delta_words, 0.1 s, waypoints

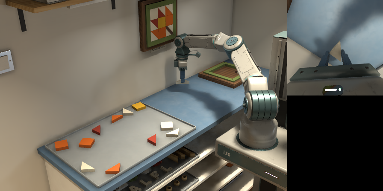R 181 840 1892, 1 100 -1, -3 -1 -100, 38. Base. Camera 918, -2 44 90, 100 5 0

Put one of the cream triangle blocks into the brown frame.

R right 1 tipaway 0 close 4 B409500501
